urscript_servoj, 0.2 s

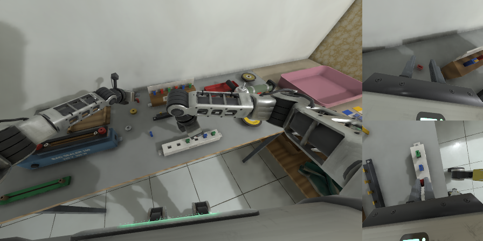R joints 64 21 -85 105 57 -114 -21, 377 -104 89, 8 -38 -92, -98 -20 0, 10. L joints 58 35 -75 65 46 -23 -154, 678 199 69, 77 -27 -58, -33 -94 0, 36. Torso joints 430. Base. Head -6 52. Camera 115 -8 516, 61 -6 -79, -10 -99 0
servoj([1.1113, 0.3585, -1.4797, 1.8338, 0.9992, -1.9860, -0.3583]) # right
rq_move(233) # right
servoj([1.0095, 0.6027, -1.3102, 1.1306, 0.8001, -0.4031, -2.6820]) # left
rq_move(172) # left
set_torso([0.430])
set_base([0.000, 0.000, 0.0000])
set_head([-0.1035, 0.9081])

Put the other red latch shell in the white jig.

servoj([1.1133, 0.3568, -1.4974, 1.8243, 0.9979, -1.9677, -0.3554]) # right
rq_move(255) # right
servoj([1.0029, 0.5955, -1.3111, 1.1162, 0.7967, -0.3910, -2.6831]) # left
set_base([0.000, 0.000, 0.0001])
